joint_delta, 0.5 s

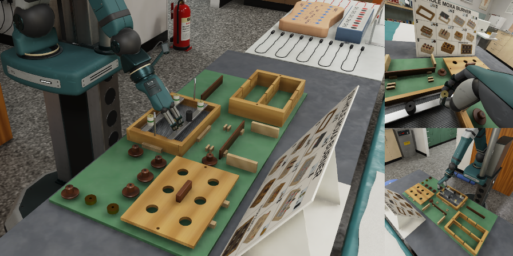R joints -79 22 125 -6 41, 128 519 81, -36 22 -91, 68 73 -9, 10, tips 15 34 124, 25 59 126, 6 59 125. Torso joints 529. Base. Camera 975 981 664, -76 -37 -53, -45 89 3

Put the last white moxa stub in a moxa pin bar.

R500516502482500490t502505499i499496499m500499500 B500500500
